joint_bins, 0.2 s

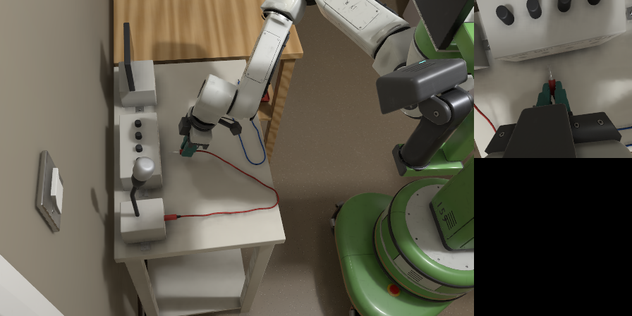R joints 66 93 -124 124 53 -53 69, 800 -111 50, 31 1 -95, 6 -100 1, 12. Torso joints 397. Base. Camera 792 548 1024, -10 -54 -84, -99 8 7

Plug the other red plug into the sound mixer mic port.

125 127 129 123 131 128 126 1 128 128 128 128
